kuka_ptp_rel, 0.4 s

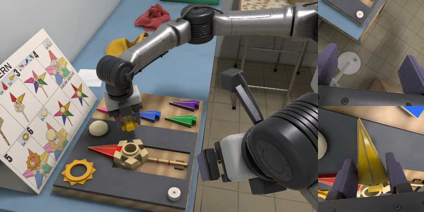R joints 83 16 -89 68 -91 93 126, 608 -77 97, -12 -4 -99, -95 -27 13, 44. L joints 80 75 -49 123 -60 85 -22, 391 291 349, 14 -55 -82, -97 -25 0, 94. Torso joints 296. Base. Camera 500 608 713, 2 -77 -63, -100 -3 0

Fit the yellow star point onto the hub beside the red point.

R: PTP_REL {A1 -1.28, A2 -2.01, A3 -0.20, A4 -1.31, A5 -0.28, A6 -1.13, A7 6.68}
R: GRIP(34.3)
L: PTP_REL {A1 0.02, A2 0.02, A3 0.01, A4 -0.08, A5 0.01, A6 0.08, A7 -0.08}
